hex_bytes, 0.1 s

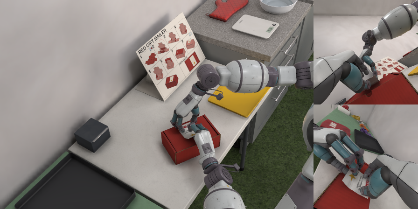R 35 1234 1135, 0 100 0, -91 -1 -42, 30, tips 21 33 154, 30 84 155, 6 83 155. L 69 1216 1069, -31 47 83, 17 88 -44, 22, tips 21 -37 154, 30 -79 154, 6 -79 154. Base. Camera 1338, -6 69 72, 100 8 0

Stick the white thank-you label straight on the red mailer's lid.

800800800800800800BCB800800800800800800800800800804837795800800800D1F800800800800800800800800800800800800
